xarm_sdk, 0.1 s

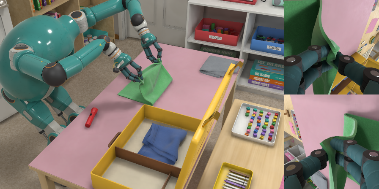R 605 -31 141, 67 17 -72, -73 1 -68, 0, tips 0 -5 146, 12 6 147, -12 7 147. L 618 169 134, 63 -34 -70, 74 0 67, 0, tips 0 7 146, 12 -4 147, -12 -3 146. Base. Camera 1169 -1232 978, -34 74 -58, 91 41 -1
right.set_servo_cartesian([604.6, -31.4, 140.9, -136.7, 7.2, -83.7])
right.set_gripper_position(0)
right.move_thumb(0.0, -5.1, 146.5)
right.move_index(11.5, 6.1, 147.0)
right.move_middle(-11.5, 7.2, 147.4)
left.set_servo_cartesian([617.6, 169.2, 134.0, 135.9, 14.6, 76.5])
left.set_gripper_position(0)
left.move_thumb(0.0, 6.9, 145.8)
left.move_index(11.5, -4.2, 146.5)
left.move_middle(-11.5, -3.0, 146.0)
base.move(0.0, 0.0, 0.0)

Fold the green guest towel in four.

right.set_servo_cartesian([584.1, -29.6, 131.8, -136.9, 7.1, -83.7])
right.set_gripper_position(1)
right.move_thumb(0.0, 30.9, 120.5)
right.move_index(11.5, -22.1, 130.2)
right.move_middle(-11.5, -22.1, 130.1)
left.set_servo_cartesian([598.9, 171.8, 127.0, 136.0, 14.5, 76.5])
left.move_thumb(0.0, -27.8, 121.8)
left.move_index(11.5, 22.1, 129.6)
left.move_middle(-11.5, 24.4, 129.3)
